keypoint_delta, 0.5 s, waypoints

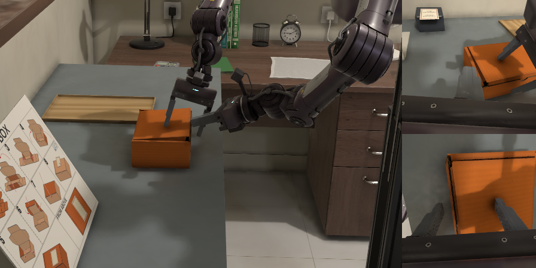R -32 654 1593, -28 94 -21, -96 -28 1, 80. L 3 589 1474, -88 38 30, 32 0 95, 0. Base. Camera 739, 1 39 92, 100 -2 0

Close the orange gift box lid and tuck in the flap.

R500512500498500500506503501 L499501500502499504499499496 B500500500
